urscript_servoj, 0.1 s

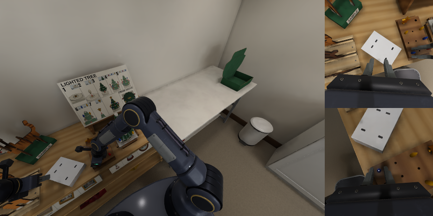R joints -36 68 6 84 -2 20 -43, 426 235 37, 6 47 -88, 99 -13 -1, 28. L joints 52 10 14 119 6 22 -57, 392 419 142, 44 -6 -90, -14 -99 0, 28. Torso joints 525. Base. Camera 46 -31 740, 64 -29 -71, -41 -91 0
servoj([-0.6339, 1.1954, 0.0960, 1.4667, -0.0373, 0.3436, -0.7487]) # right
rq_move(189) # right
servoj([0.9093, 0.1658, 0.2410, 2.0688, 0.1104, 0.3885, -0.9936]) # left
rq_move(189) # left
set_torso([0.525])
set_base([0.000, 0.000, 0.0000])

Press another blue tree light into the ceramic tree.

servoj([-0.6333, 1.1957, 0.0961, 1.4646, -0.0375, 0.3464, -0.7487]) # right
rq_move(254) # right
set_base([0.000, 0.000, 0.0002])
